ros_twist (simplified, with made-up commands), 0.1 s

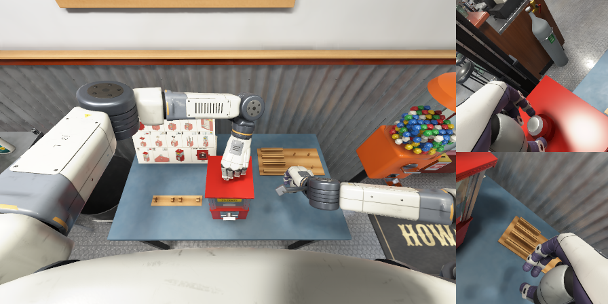R 399 -231 222, 0 1 -100, 100 0 0, 15, tips 15 32 124, 23 62 126, 6 62 126, -10 40 66, -21 39 60. L 410 -9 326, 0 0 -100, 95 -32 0, 21, tips 15 -22 124, 15 -72 125, 7 -43 74, -10 -40 64, -22 -40 59. Base. Head 0 56. Camera 121 -1 864, 56 0 -83, 0 -100 0

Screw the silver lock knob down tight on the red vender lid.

right_twist: {linear: {x: 0.000, y: 0.000, z: 0.000}, angular: {x: 0.00, y: 0.00, z: 0.00}}
right_gripper: {position: 0.015}
right_thumb: {thumb_x: 0.000, thumb_y: 0.000, thumb_z: 0.000}
right_index: {index_x: 0.000, index_y: 0.000, index_z: 0.000}
right_middle: {middle_x: 0.000, middle_y: 0.000, middle_z: 0.000}
right_ring: {ring_x: 0.000, ring_y: 0.000, ring_z: 0.000}
right_little: {little_x: 0.000, little_y: 0.000, little_z: 0.000}
left_twist: {linear: {x: -0.003, y: -0.003, z: 0.001}, angular: {x: 0.01, y: -0.03, z: 1.98}}
left_gripper: {position: 0.021}
left_thumb: {thumb_x: 0.000, thumb_y: 0.000, thumb_z: 0.000}
left_index: {index_x: 0.000, index_y: 0.000, index_z: 0.000}
left_middle: {middle_x: 0.000, middle_y: 0.000, middle_z: 0.000}
left_ring: {ring_x: 0.000, ring_y: 0.000, ring_z: 0.000}
left_little: {little_x: 0.000, little_y: 0.000, little_z: 0.000}
cmd_vel: {linear: {x: 0.000, y: 0.000}, angular: {z: 0.00}}
head: {pan: 0.00, tilt: 0.00}
